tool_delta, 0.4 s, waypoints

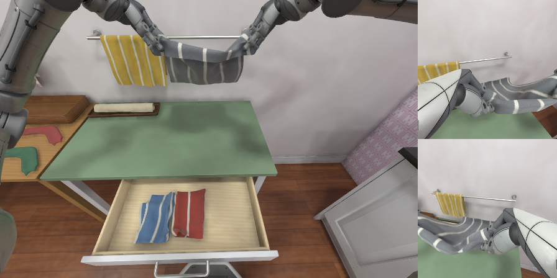R 109 134 506, -57 82 0, 0 -1 100, 0, tips 17 42 135, 25 56 136, 7 52 136, -12 51 132. L -140 134 505, 57 82 1, 0 1 -100, 0, tips 17 -41 135, 26 -52 135, 7 -53 137, -12 -51 131. Base. Head 0 46. Camera 1428, 0 72 70, 100 0 0

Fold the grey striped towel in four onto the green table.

R500501501500500500500t503525490i497486494m499493496 L499499501500500500501t503475490i496512495m499508496r500499500 B442502501
